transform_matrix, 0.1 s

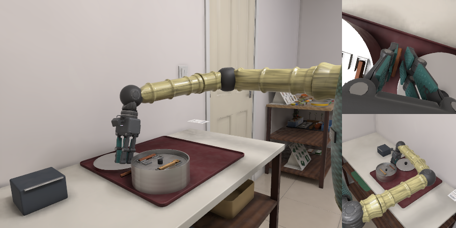R 825 48 69, -1 32 -95, 96 -27 -10, 16. Base. Camera 325 672 361, 43 -89 -17, -90 -43 -4
matrix: 0.287 0.958 -0.013 0.825 0.908 -0.267 0.321 0.048 0.304 -0.104 -0.947 0.069; gripper: 0.016
base: 0.000 0.000 0.000

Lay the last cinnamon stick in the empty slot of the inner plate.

matrix: 0.287 0.958 -0.012 0.825 0.908 -0.268 0.321 0.048 0.304 -0.103 -0.947 0.066
